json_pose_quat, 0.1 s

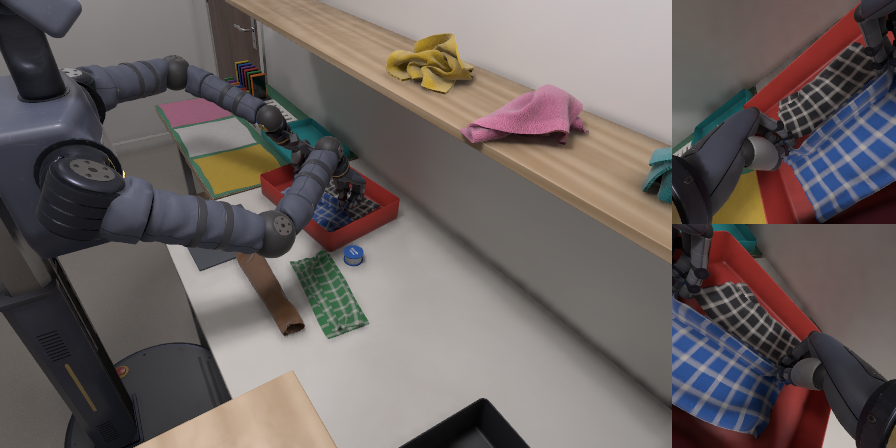R 659 5 856, -11 -4 -99, 92 36 -11, 0, tips 14 45 125, 21 55 127, 3 53 127, -13 47 121, -28 49 109. L 607 191 860, -10 -2 -99, -98 -16 10, 0, tips 16 -50 120, 28 -53 125, 3 -54 125, -13 -49 122, -27 -50 109. Base. Camera 154 -889 1588, 37 69 -62, 89 -47 1
{"right": {"position": [0.659, 0.005, 0.856], "rotation": [0.034, -0.563, -0.825, 0.046], "gripper": 0.000, "thumb": [0.014, 0.045, 0.125], "index": [0.021, 0.055, 0.127], "middle": [0.003, 0.053, 0.127], "ring": [-0.013, 0.047, 0.121], "little": [-0.028, 0.049, 0.109]}, "left": {"position": [0.607, 0.191, 0.860], "rotation": [0.040, 0.762, -0.645, -0.034], "gripper": 0.000, "thumb": [0.016, -0.050, 0.120], "index": [0.028, -0.053, 0.125], "middle": [0.003, -0.054, 0.125], "ring": [-0.013, -0.049, 0.122], "little": [-0.027, -0.050, 0.109]}, "base": [0.000, 0.000, 0.000]}

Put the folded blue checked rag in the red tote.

{"right": {"position": [0.653, 0.004, 0.855], "rotation": [0.048, -0.562, -0.823, 0.067], "thumb": [0.020, 0.083, 0.105], "index": [0.019, 0.031, 0.116], "middle": [0.005, 0.039, 0.120], "ring": [-0.013, 0.048, 0.122]}, "left": {"position": [0.602, 0.190, 0.859], "rotation": [0.062, 0.761, -0.644, -0.053], "thumb": [0.020, -0.071, 0.108], "index": [0.020, -0.037, 0.117], "middle": [0.004, -0.045, 0.121], "little": [-0.027, -0.051, 0.109]}}
